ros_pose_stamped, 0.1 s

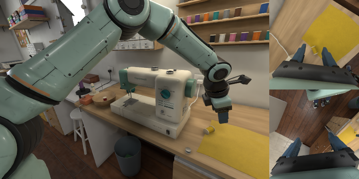R 270 -170 493, 0 0 -100, 0 100 0, 94. L 551 358 115, 40 16 -90, -26 -92 -28, 56. Camera 183 -5 422, 9 92 -39, 99 -14 -9
right_pose: {position: {x: 0.2703, y: -0.1701, z: 0.4927}, orientation: {x: 0.000, y: 1.000, z: -0.001, w: 0.000}}
right_gripper: {position: 0.0940}
left_pose: {position: {x: 0.5508, y: 0.3579, z: 0.1149}, orientation: {x: -0.963, y: 0.159, z: -0.187, w: 0.114}}
left_gripper: {position: 0.0560}

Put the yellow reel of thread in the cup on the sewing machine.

right_pose: {position: {x: 0.2698, y: -0.1703, z: 0.4927}, orientation: {x: 0.000, y: 1.000, z: -0.001, w: 0.000}}
left_pose: {position: {x: 0.5469, y: 0.3541, z: 0.0970}, orientation: {x: -0.964, y: 0.063, z: -0.240, w: 0.095}}
